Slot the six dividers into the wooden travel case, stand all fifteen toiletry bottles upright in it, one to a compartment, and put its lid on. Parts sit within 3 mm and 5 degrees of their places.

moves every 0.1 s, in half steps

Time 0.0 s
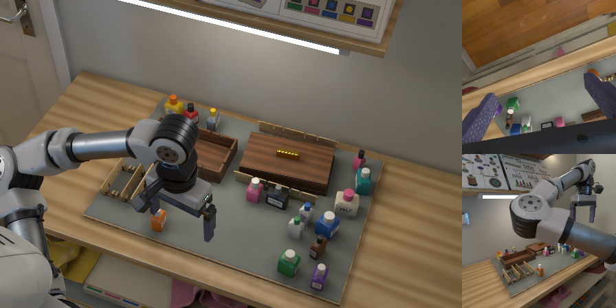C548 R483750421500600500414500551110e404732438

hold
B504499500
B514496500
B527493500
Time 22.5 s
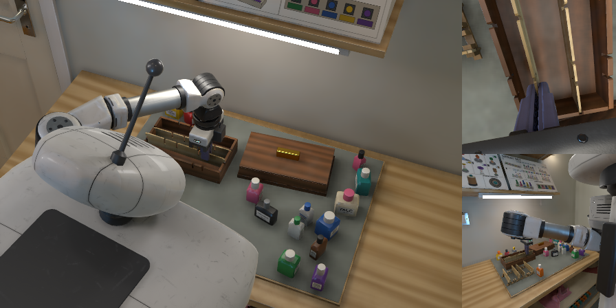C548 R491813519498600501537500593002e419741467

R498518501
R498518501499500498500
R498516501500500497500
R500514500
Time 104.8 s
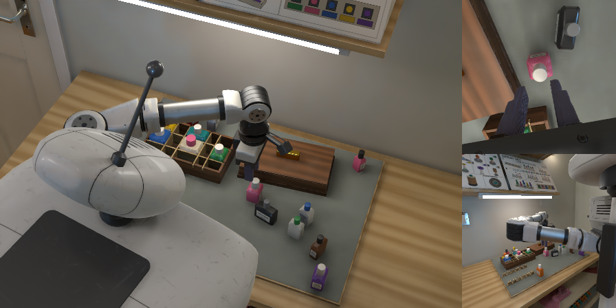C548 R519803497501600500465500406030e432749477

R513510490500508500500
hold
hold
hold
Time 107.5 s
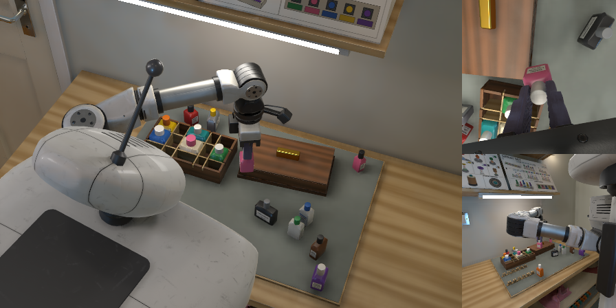C548 R516794508500600499515499401019e431743476

R466472567500416500500
R466474567500416500500
R468480566501418502500
R470484562501422502500
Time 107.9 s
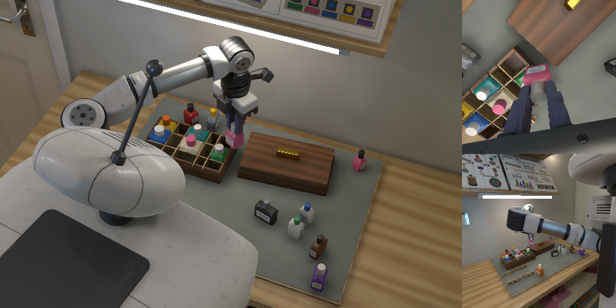C548 R508788523500600499571499429019e432738475

R475494553500434500500
R481506540502450499500
R487514525503468500500
R491518512501486502500
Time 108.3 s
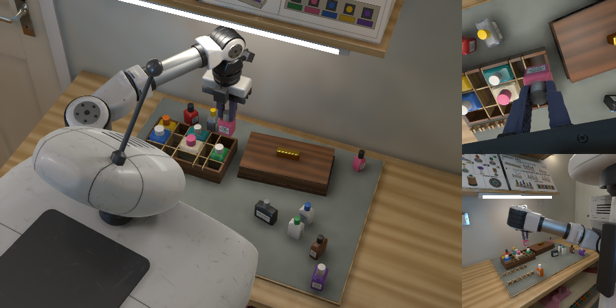C548 R504789531501600499592499460019e433737475

R498518504500496500500
R501514502
R500508500500500500500
hold
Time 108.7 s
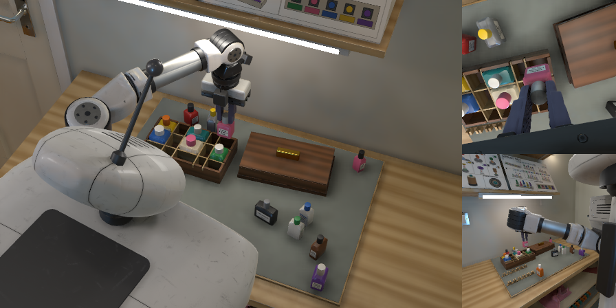C548 R503792532501600500593499464019e433738475

hold
R500500500
hold
R500508500
R500522500
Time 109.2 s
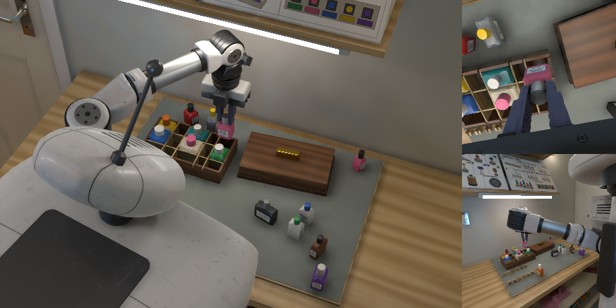C548 R503794532500600500593499463019e433738475

R500532500
R500536500
R500538500
R498540501
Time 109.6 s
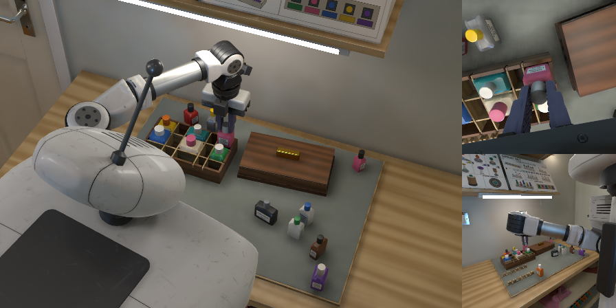C548 R503802532500600499593499463019e432742476

R498540501
R500540500
R500534500
R500524500
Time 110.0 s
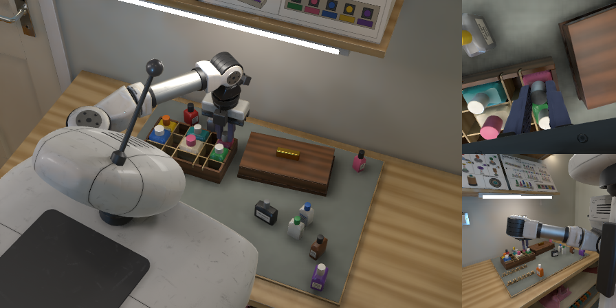C548 R503809532500600499593499463019e432746477

R500512500
hold
hold
R500502500500500500514
R500502500500500500509
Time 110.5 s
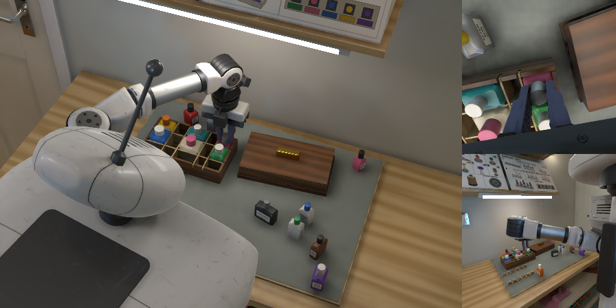C548 R503811532501600500593499463019e432747477

hold
hold
hold
hold
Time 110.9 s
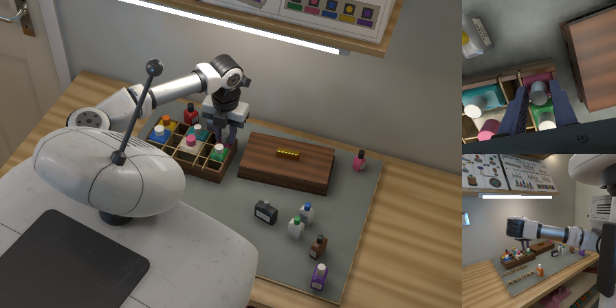C548 R503811532501600500593499463028e432747477

R500490500
R502474499
R504462492500502500500
R510458480500508500500
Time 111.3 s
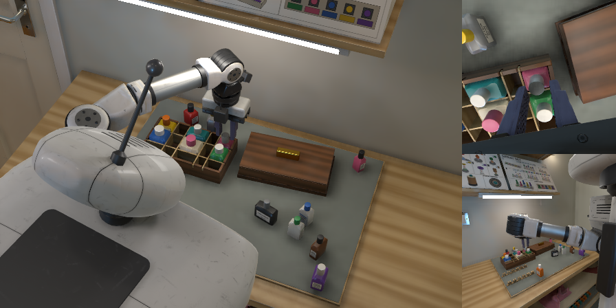C548 R504805531501600500593499462028e432744476

R522470457500516500500
R537486430500526500500
R548496412500534500500
R554500404500536500500
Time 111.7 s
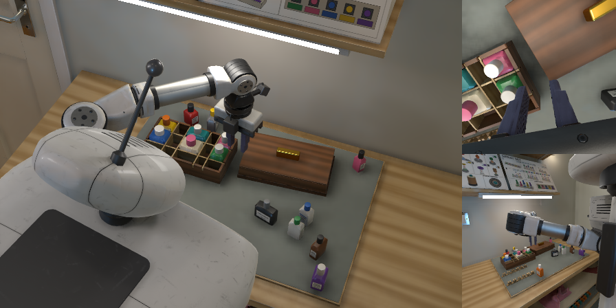C548 R512802515501600500583500444028e431741475

R555502401500538500500e512500506
R553502400498538501500e517500509
R555500401498538501500e525500513
R556500400500538500500
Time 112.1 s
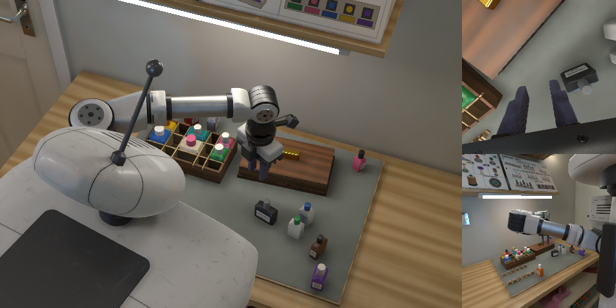C548 R524802494500600500563500423028e435740477

R555500398499538498500
R553500400499538498500
R555502401497538500500
R555502401498536501500
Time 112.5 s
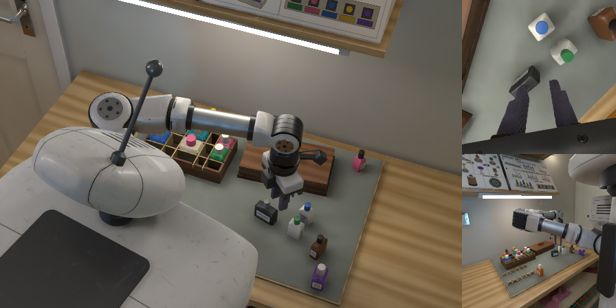C548 R536802472500600500539500408028e445739481

R555500401500536500500
R553500400499538498500
R553500400499538498500
R555502401500536500500
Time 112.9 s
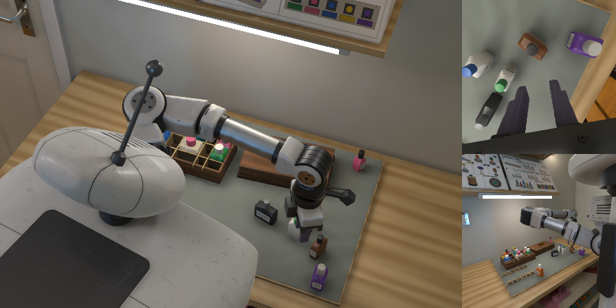C548 R548802450500600500511500401028e462738485

R549502411500534500500
R540506425497530500500
R528510445497520500500
R518512465500512500500
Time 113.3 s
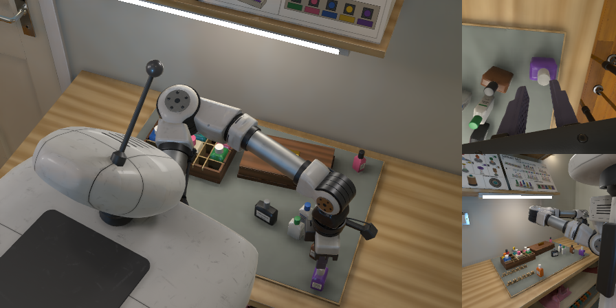C548 R556804436500600499492499400028e480737485

R509510483
R503504495499502498500
hold
hold
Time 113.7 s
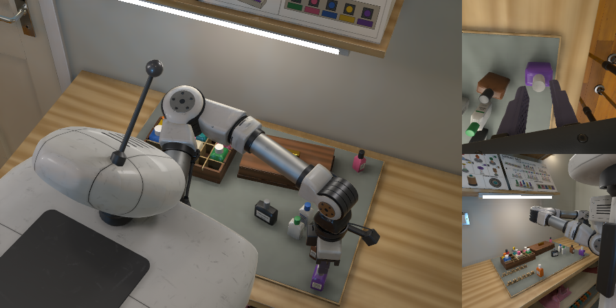C548 R557805434500600499491499400028e482738485

hold
R500510500
R498520501
R498528501
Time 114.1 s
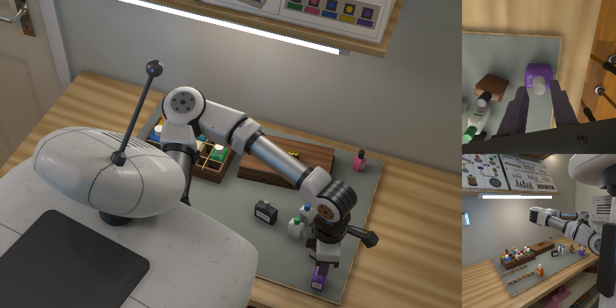C548 R557808434500600499491499400028e482739485

R500530500
R500522500
R500512500
R500506500
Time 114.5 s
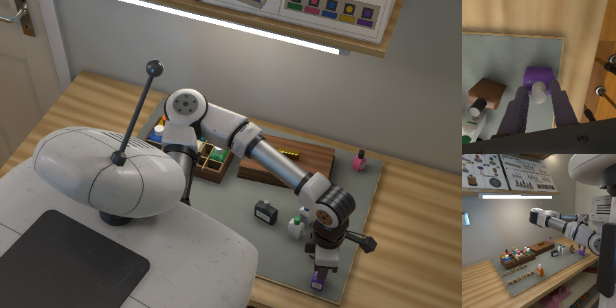C548 R557812434500600499491499400028e483741486

R500502500
Re503506500
hold
hold
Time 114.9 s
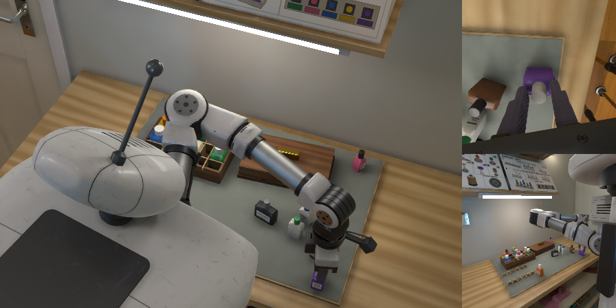C548 R557812434500600499491499400028e483742486

R500500500500500500472
hold
hold
hold
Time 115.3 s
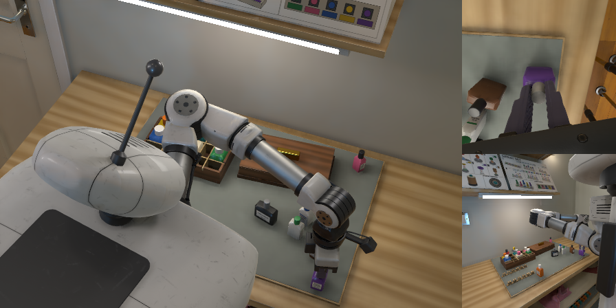C548 R557812434500600499491499400017e483742486

R500498500
R497486505
R488474514
R470466536
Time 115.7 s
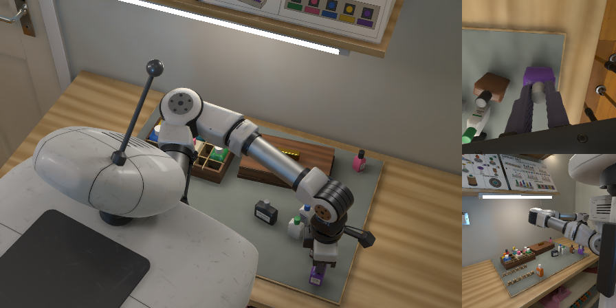C548 R555808437501600499491499400017e481741486

R450464557
R439462571
R432462576
R431464577
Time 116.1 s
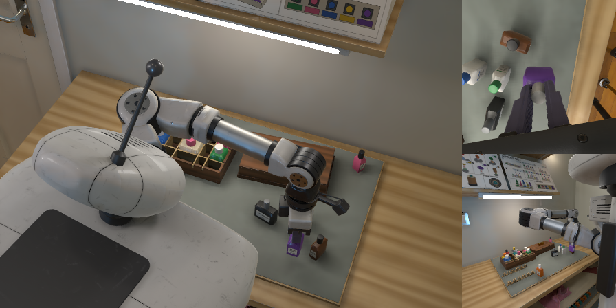C548 R541800452501600499491499400017e459739485

R432464576
R434464577
R434464577e421512473
R432472579
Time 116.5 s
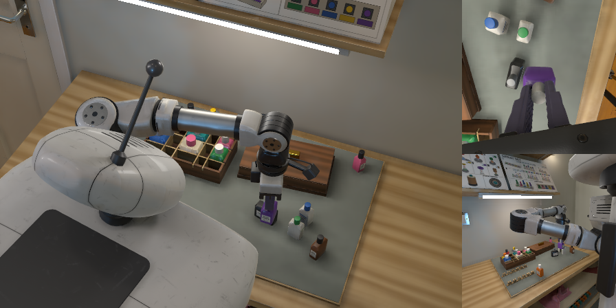C548 R527792469501600499491499400017e439741479

R430480580501502502500
R429488581
R430494583
R430496583
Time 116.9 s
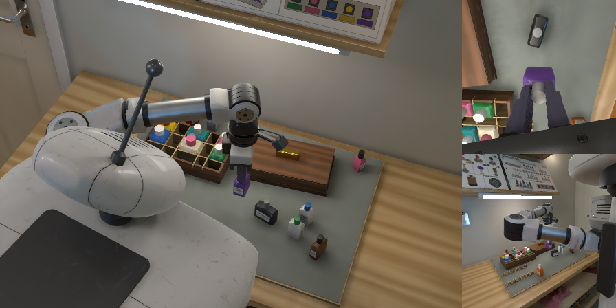C548 R513790484501600499490499401017e424745472

R429496581e456494466
R429494581e462478464
R429494581e469486471
R429494581e478504482
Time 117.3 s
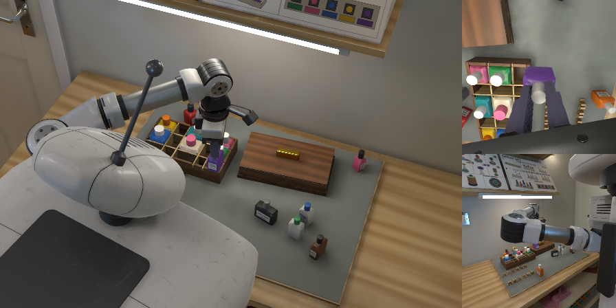C548 R498789502501600499490500401017e416743465

R430496583
R430496583
R430496580
R432494579
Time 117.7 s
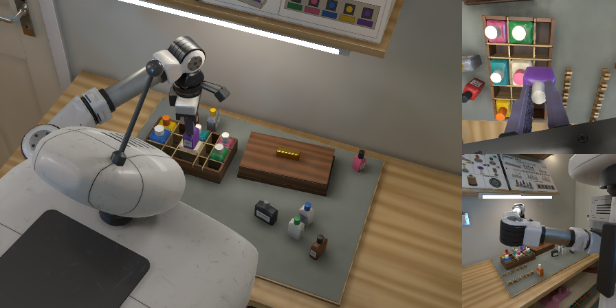C548 R482788520501600499490499401017e413746463

R438496574
R452506558500502500500
R464516541
R480518523
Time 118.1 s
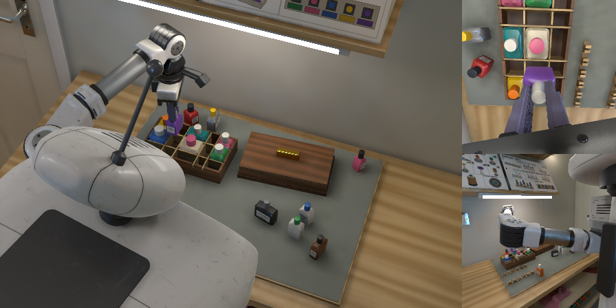C548 R470790533501600499489499401017e414747464

R493518511
R500514503
R502510499
R502506499
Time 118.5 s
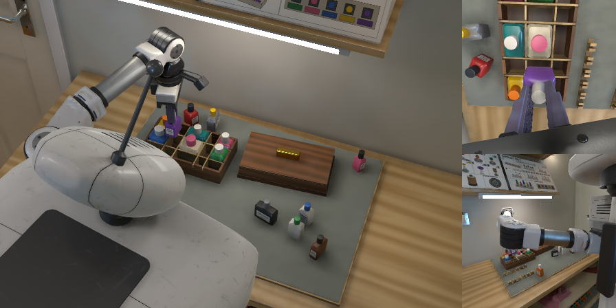C548 R470792534501600500489500401017e413749464

hold
hold
hold
R500514500
R501528502
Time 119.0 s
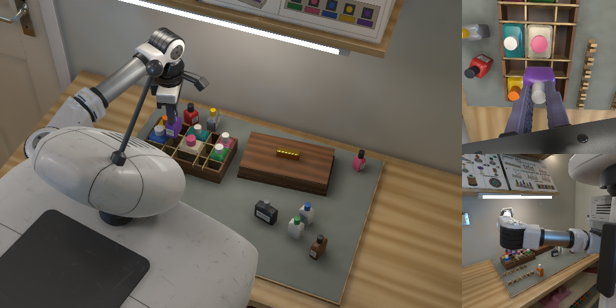C548 R470794534501600500489500401017e413749464

R500536503
R500536500
R500538500502500499500
R500538500
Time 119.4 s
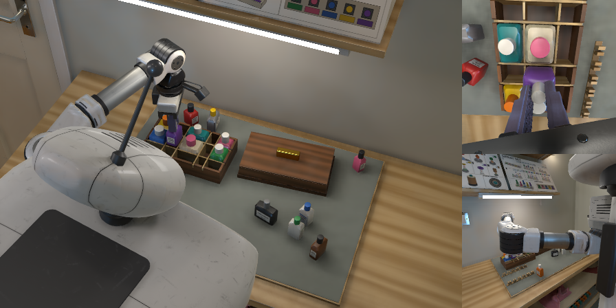C548 R470802534501600500489500401017e412753464

R500540500
R500540500
R500530500
R500518500
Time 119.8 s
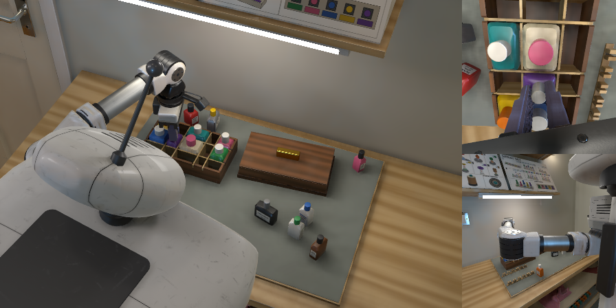C548 R470810534501600500489500401017e412757464

hold
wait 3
R500502500500500500515
R500502500500500500512
hold
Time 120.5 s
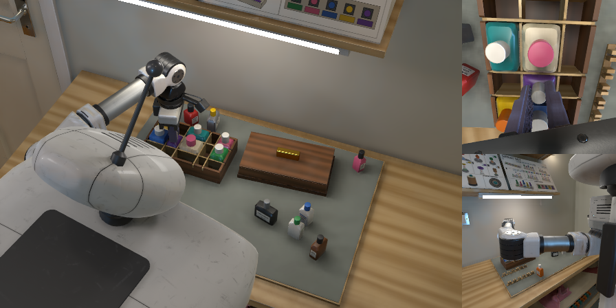C548 R470810534501600500489500401018e412758464

hold
hold
hold
R500492500
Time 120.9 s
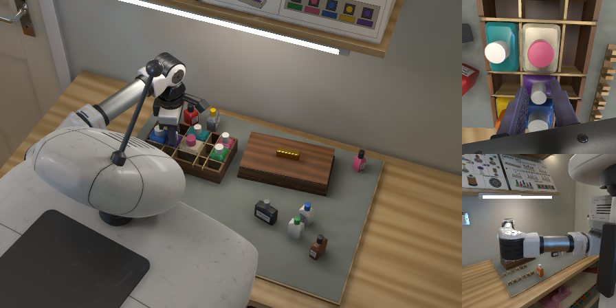C548 R470811534501600500489500401029e412758464

R500478500
R501466504
R504460512
R512466531500498500500
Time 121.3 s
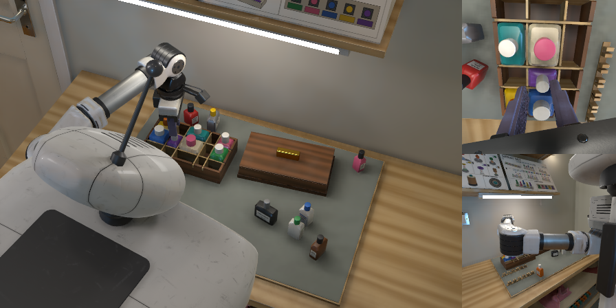C548 R470803536501600500489500401029e413755465

R522482557
R526496576498498501500
R528502585500496503500
R528504577
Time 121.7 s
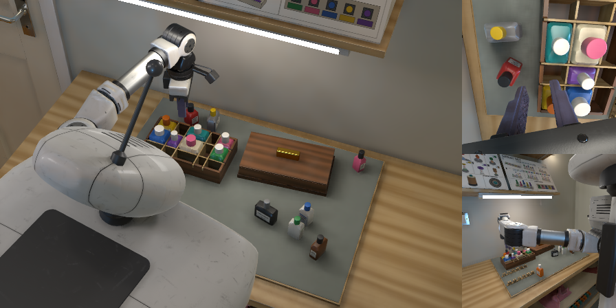C548 R476802552500600499491499400029e426753475

R522508564
R514512547502498499500
R509514531
R505510516
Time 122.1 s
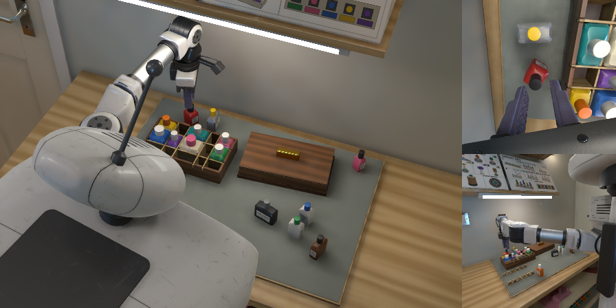C548 R479804561501600499492499400029e437754481

R502504506501500502500
hold
hold
R498510501501498502500
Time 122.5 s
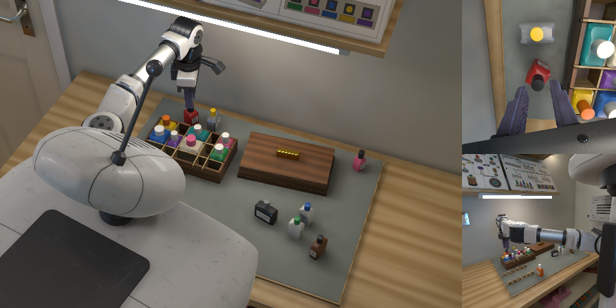C548 R479805561500600500492500400029e438754481

R500520503501496502500
R501528502
R501530502
R500524500
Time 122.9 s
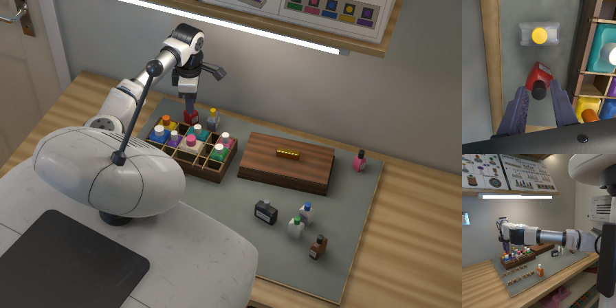C548 R479810562500600500494500400029e438757482

R500514500
hold
R500502500
hold
hold
R500500500500500500472
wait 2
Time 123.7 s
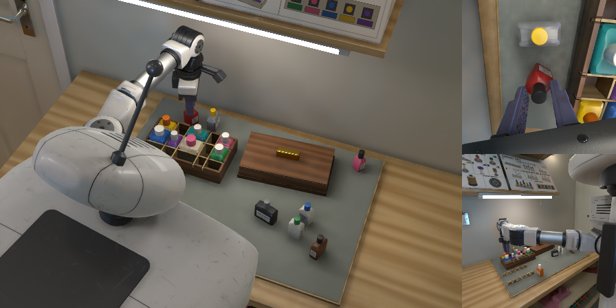C548 R479812562500600500494500400029e438758482

hold
hold
hold
R499498498
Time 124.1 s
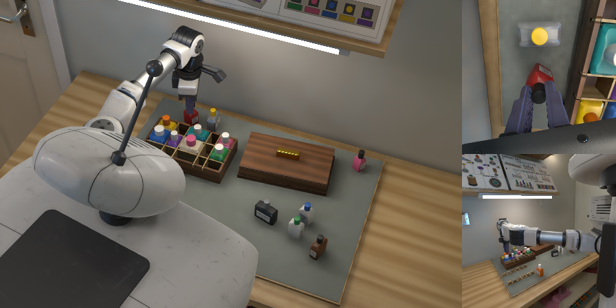C548 R479812562500600500494500400017e438758482

R499484498500502500500
R499468496500508500500
R496444485500524500500
R491428476500540500500
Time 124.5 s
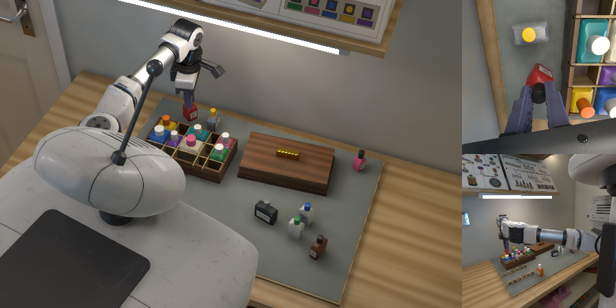C548 R478803560500600500481500402017e436754481

R491430469500554500500
R490444465500564500500
R488456461500570500500
R487462457497574500500
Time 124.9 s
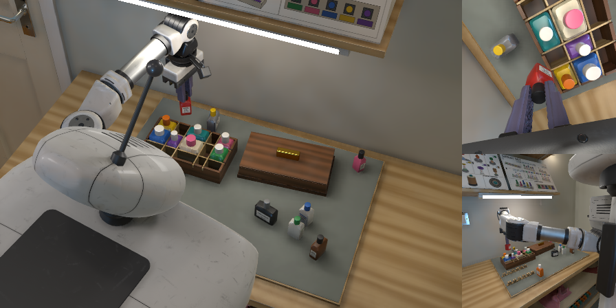C548 R476791552500600501437501422017e429748476

R488470459497570500500
R490478465500562500500
R492496473500548500500
R494512482498534501500
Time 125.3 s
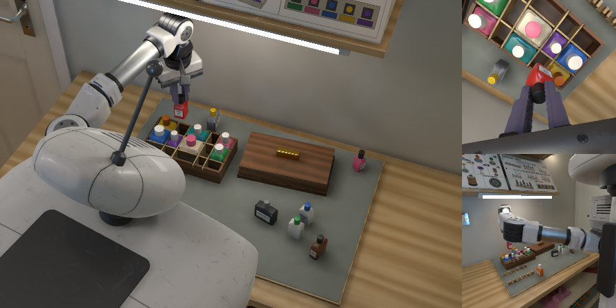C548 R474788545500600501411501455017e423747472

R497518490497518500500
R499516496
R500514500
R500512500500500500500
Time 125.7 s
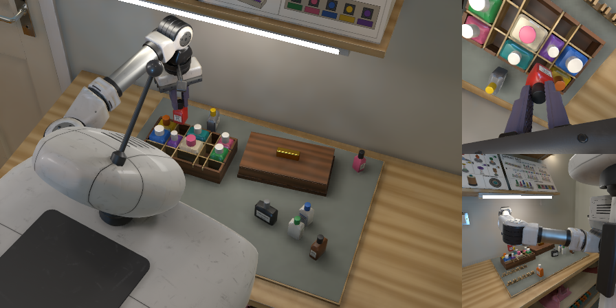C548 R474792544501600500409500460017e422749471

hold
hold
hold
R500514503
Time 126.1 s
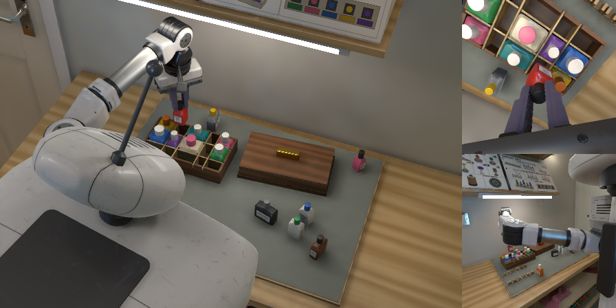C548 R474792544501600500408500460017e422749471

R498528504
R500536503
R500536500503500500500e492528499
R500538500e490530497
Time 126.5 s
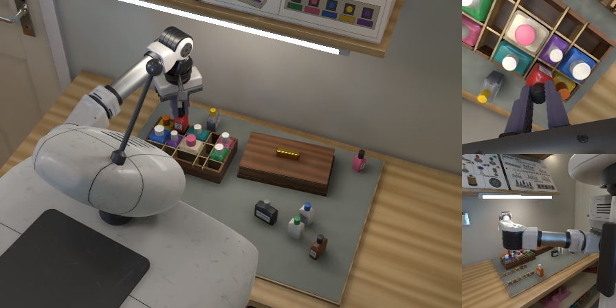C548 R474800544500600501408501460017e421754471

R498540501e493524498
R500542500e497518500
R500540500
R500530500
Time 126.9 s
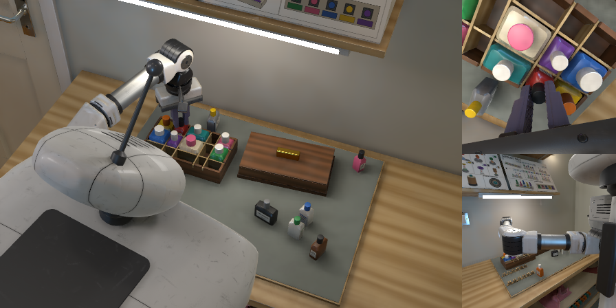C548 R474809544500600501408501460017e420758471

R500516500
R500506500
R500502500
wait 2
R500500500500500500514
R500500500500500500508
hold
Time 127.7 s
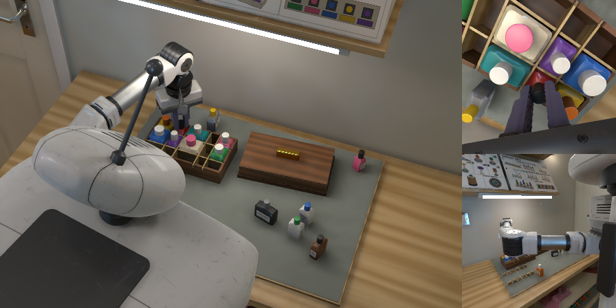C548 R474810544501600501408501460017e420759471

hold
hold
hold
R500492500
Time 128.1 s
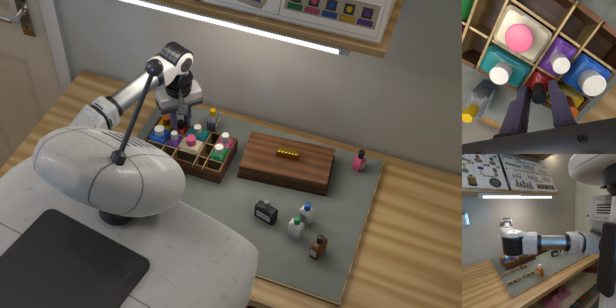C548 R474810544500600501408501460025e420759471

R500476500
R505462493
R515460483500502500500
R530470464500506500500
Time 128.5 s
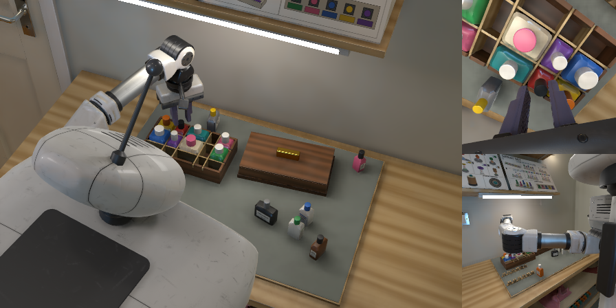C548 R475804542501600501408501460025e420756471

R550484441498508501500
R563496425498508501500
R570500417499510498500
R570500414499510498500
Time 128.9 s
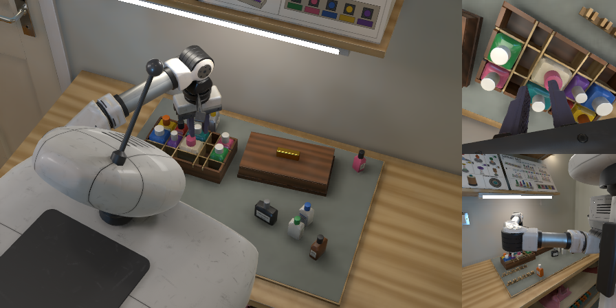C548 R486802530500600501406500466025e419754470

R570502414499510498500
R572502413498510501500
R573502415498510501500
R573502415499512498500
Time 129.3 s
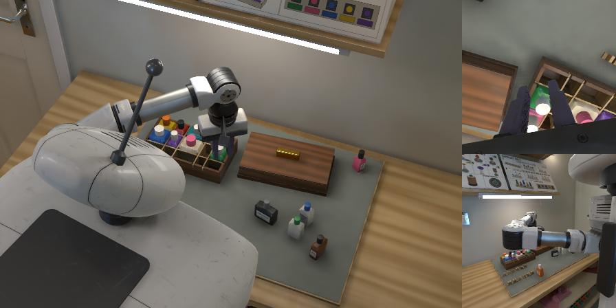C548 R503802509500600501403500474025e422753472

R571502416499512498500
R571500416499510498500e540500525
R570500417500510500500e547498527
R563504425498510501500e549500527
